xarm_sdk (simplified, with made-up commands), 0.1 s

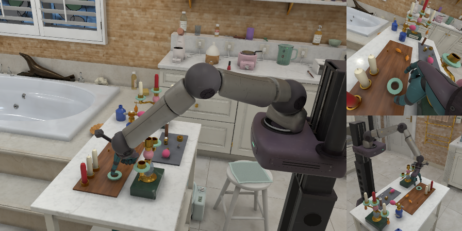R 647 33 890, 34 -6 -94, -17 -99 0, 50, tips 15 2 124, 15 91 125, 6 43 74, -10 40 66, -21 39 60. Base. Camera 311 981 1602, 12 -89 -44, -99 -15 4
arm.set_servo_cartesian([647.4, 32.9, 890.3, 179.7, -20.1, -9.7])
arm.set_gripper_position(438)
arm.move_thumb(15.1, 2.5, 124.4)
arm.move_index(15.3, 90.9, 125.4)
arm.move_middle(6.1, 43.2, 73.9)
arm.move_ring(-9.6, 40.4, 65.5)
arm.move_little(-21.0, 38.7, 59.8)
base.move(0.0, 0.0, 0.0)

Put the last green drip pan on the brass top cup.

arm.set_servo_cartesian([659.2, 30.1, 858.4, 180.1, -19.8, -9.8])
arm.move_thumb(15.3, 1.8, 124.3)
arm.move_index(15.3, 91.6, 125.3)
arm.move_middle(6.1, 43.1, 73.8)
arm.move_ring(-9.7, 40.4, 65.0)
arm.move_little(-21.1, 39.1, 59.2)
